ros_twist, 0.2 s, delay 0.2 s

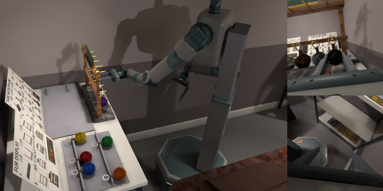R 260 -66 741, 24 55 -80, 96 -22 14, 128. L 774 214 893, 67 74 0, 74 -67 0, 55. Base. Camera -236 1556 1828, 35 -76 -54, -90 -44 5

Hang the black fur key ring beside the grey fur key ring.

right_twist: {linear: {x: 0.000, y: 0.000, z: 0.000}, angular: {x: 0.00, y: 0.00, z: 0.00}}
right_gripper: {position: 0.128}
left_twist: {linear: {x: 0.005, y: 0.009, z: -0.023}, angular: {x: 0.00, y: 0.00, z: 0.00}}
left_gripper: {position: 0.045}
cmd_vel: {linear: {x: 0.000, y: 0.000}, angular: {z: 0.00}}
